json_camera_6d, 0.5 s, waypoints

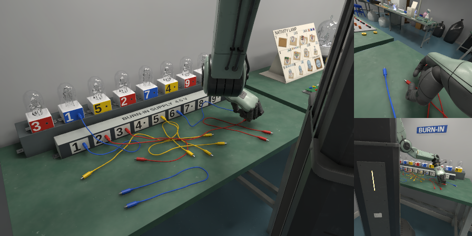R 294 -9 1058, 21 66 73, 81 30 -51, 11, tips 22 35 129, 23 78 130, 8 52 90, -13 49 80. Base. Camera 554, 0 -86 -51
{"arm": {"position": [0.294, -0.009, 1.058], "rotation": [0.552, -0.692, 0.465, 0.807, 0.304, -0.506], "gripper": 0.011, "thumb": [0.022, 0.035, 0.129], "index": [0.023, 0.078, 0.130], "middle": [0.008, 0.052, 0.090], "ring": [-0.013, 0.049, 0.080]}, "base": [0.000, 0.000, 0.000]}

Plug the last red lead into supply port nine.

{"arm": {"position": [0.296, -0.005, 1.025], "rotation": [0.703, -0.617, 0.354, 0.663, 0.388, -0.640], "gripper": 0.011, "thumb": [0.022, 0.034, 0.129], "index": [0.023, 0.080, 0.130], "middle": [0.008, 0.052, 0.090], "ring": [-0.013, 0.049, 0.080]}, "base": [0.000, 0.000, 0.000]}
